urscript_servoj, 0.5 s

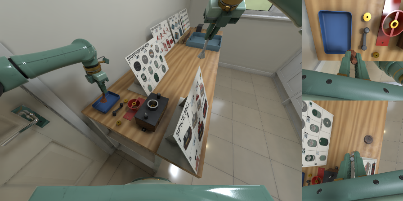R joints 111 34 -79 71 -141 115 4, 633 -257 1255, 44 -6 -90, -12 -99 1, 9. L joints 95 41 -94 81 126 -105 35, 539 259 1019, -5 -2 -100, -61 -79 5, 11. Torso joints 373. Base. Head 0 49. Camera 132 0 1407, 65 0 -76, 0 -100 0
servoj([1.9318, 0.5870, -1.3868, 1.2333, -2.4539, 1.9989, 0.0724]) # right
rq_move(233) # right
servoj([1.6505, 0.7159, -1.6330, 1.4052, 2.2001, -1.8385, 0.6045]) # left
rq_move(229) # left
set_torso([0.373])
set_base([0.000, 0.000, 0.0000])
set_head([-0.0047, 0.8619])

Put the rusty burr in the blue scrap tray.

servoj([1.9167, 0.5120, -1.3362, 1.5489, -2.5097, 2.1544, 0.3003]) # right
rq_move(255) # right
servoj([1.6053, 0.6934, -1.6845, 1.2467, 2.1671, -1.8434, 0.6582]) # left
rq_move(255) # left
set_torso([0.377])
set_base([0.000, 0.000, 0.0002])
set_head([-0.0025, 0.8604])
